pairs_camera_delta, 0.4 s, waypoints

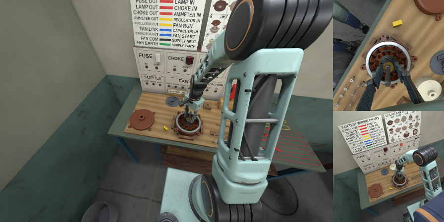R 151 41 734, 1 63 77, -64 -60 49, 44. Base. Camera 721, 0 -63 -78

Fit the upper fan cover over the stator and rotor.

position x=-26 y=-5 z=-25 rotation rx=+0.3 ry=-0.3 rz=-0.4 | base forward=+0 left=+0 turn_left=+0.0
